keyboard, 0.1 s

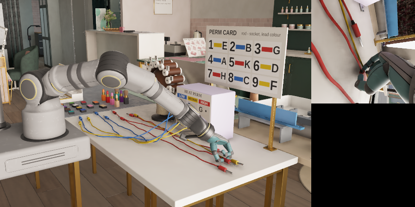R 241 483 1065, 28 88 -38, 84 -3 55, 3, tips 15 28 90, 15 50 91, 6 36 62. Base. Camera 486, 0 25 97, 100 0 0

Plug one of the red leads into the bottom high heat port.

> a4 r10 w1 q3 x3 thumb 0 -1 1 index 0 1 1
